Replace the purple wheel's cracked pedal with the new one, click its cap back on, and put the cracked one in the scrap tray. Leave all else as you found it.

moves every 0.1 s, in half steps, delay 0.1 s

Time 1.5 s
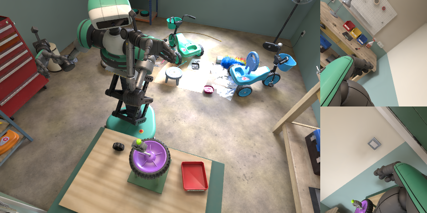C551 R379635416592507462462497408096t515488623i521606624m504606625r487607622l472604602e335702507 L504604394521508402402498479096t515512623i521394624m504394625r487393622l472396602e470681408

hold
B500504505
B501514517
B502527535
B502539551
B501549562
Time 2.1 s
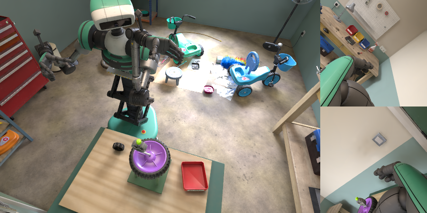C551 R390635409595506468468496405096t515488623i521606624m504606625r487607622l472604602e339702499 L516604396527507404404498473096t515512623i521394624m504394625r487393622l472396602e479681407

B501555568
B501555570
B501551567
B500545559
B501535546
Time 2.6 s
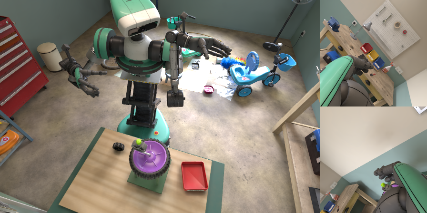C551 R443636388599507492492497400096t515488623i521606624m504606625r487607622l472604602e369702464 L568605406549508413413498450096t515512623i521394624m504394625r487393622l472396602e526681408

B501522529
L490496503 B501509512
hold
hold
hold
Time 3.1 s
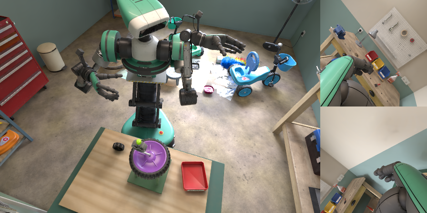C551 R457636385600507499499496400096t515488623i521606624m504606625r487607622l472604602e383702453 L581604412555508417417498444096t515512623i521394624m504394625r487393622l472396602e545681412

R506498501
hold
hold
hold
hold
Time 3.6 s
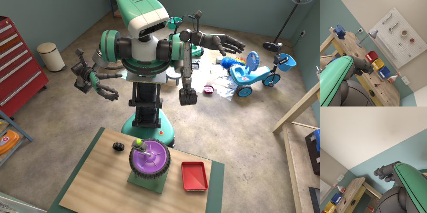C551 R458635385600507499499497400096t515488623i521606624m504606625r487607622l472604602e382702453 L581605412555508417417498444096t515512623i521394624m504394625r487393622l472396602e544681412

hold
hold
hold
Ri501500500r500489501l500498501
Ri502500500m501500500r500458494l502476507
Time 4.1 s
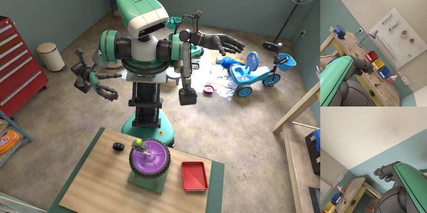C551 R458635385600507499499497400096t515488623i521606624m504606625r487606622l472604602e382702453 L581605412555508417417498444096t515512623i521394624m504394625r487393622l472396602e544681412

Ri502500500m502500500r502437467l506446496
Rm502500500r503451448l507440468
Rl505463455
Rl501490466
Rl500500486
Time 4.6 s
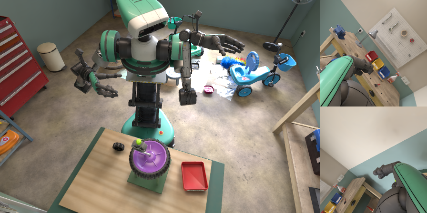C551 R457635385600507499499497400096t515488623i523606624m506606625r490540572l479537570e382702453 L581605412555508417417498444096t515512623i521394624m504394625r487393622l472396602e544681412

Rr500500498l500502495
Rr500501496l500501497
Li501500500r500511501l500502501
Rr500500498 Li502500500m501500500r500542494l502524507
Rr500500499 Li502500500m502500500r502563467l506554496
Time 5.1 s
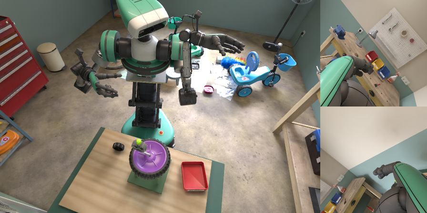C551 R457635385600507499499497400096t515488623i523606624m506606625r490540567l478539560e382702453 L581605412555508417417498444096t515512623i522395624m504394625r487401622l472398604e544681412

Lm502500500r503549448l507560468
Ll505537455
Ll501510466
Ll500500486
Ri500498501 Li500502501r500500495l500499494
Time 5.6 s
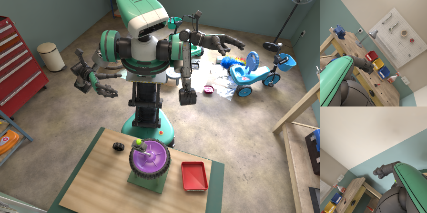C551 R457635385600507499499497400096t515488623i523606624m506606625r490540566l478539560e382702453 L581605412555508417417498444096t515512623i523394624m506394625r490460571l479462564e544681412

R503500494500500504500t500506501i500491501m500494500 L495504487498504498500t500494501i500509501m500506500
R508502487499498512500t500511501i500486501m500488500 L490512467498510496500t500489501i500514501m500512500
R513506473497498522500t500512501i501488500m500488500 L481524439497518494500t500488501i501512500m500512500
R518510462496496532500t500513500i501490500m500488500 L469534418495526489500t500487500i501510500m500512500
R521512456496496536500t500512500i500489500m500488500 L460540407495530487500t500488500i500509500m500512500
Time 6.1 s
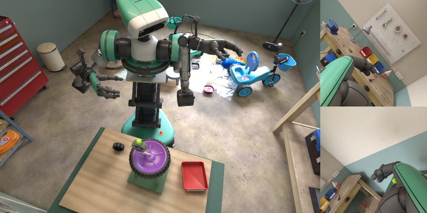C551 R459637381598518500501495400078t515500624i524590626m506594625r490540566l478539560e381699450 L578608403548504412412500452077t515500624i524409626m506406625r490460566l479461560e542687414

R521512456496496538500t500513500i500489500m500488500 L452540408496532485500t500494500i500504500m500506500e518574554
R521514458496496538500t500512500i500490500m500488500 L448542411496532483500t500495500i500504500m500505500e554562559
R523514458496496538500t500504500i500495500m500495500 L445544417496532483500t500495500i500502500m500502500e549556560
R525514459496496538500t500503500i500497500m500495500 L443548419498534484500t501484499i499508500m500507499r500499498l500499498
R523514458494496538500t500503500 L439548420498536484500t500497500i500502500m500502500r500499500l501500500
